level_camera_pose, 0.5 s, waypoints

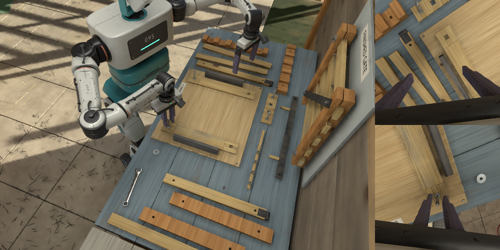R -84 967 715, 0 100 0, -78 0 -63, 26. L 286 894 1022, 0 100 0, -71 0 -71, 128. Base. Camera 1023, 0 81 58, 100 0 0
R479742429500600500422500437026 L571724505500600500429500429128 B500500500

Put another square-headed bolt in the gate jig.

R475727422500600500423500436026 L588725493500600500426500433091
